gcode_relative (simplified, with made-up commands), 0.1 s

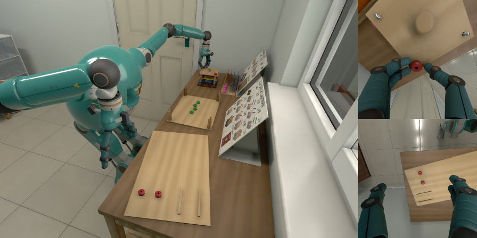R 365 -471 251, 0 0 -100, 0 100 0, 126, tips 0 -75 146, 12 74 147, -12 74 147. L 391 704 123, 1 0 -100, -58 -81 0, 27, tips 0 23 145, 12 -22 146, -12 -21 146. Base. Camera 668 -838 666, -24 78 -57, 95 31 3

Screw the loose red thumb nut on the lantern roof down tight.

T2 G91 G1 X0.6 Y-0.2 Z0.4 A-0.2 B-0.1 C12.0 S27.8
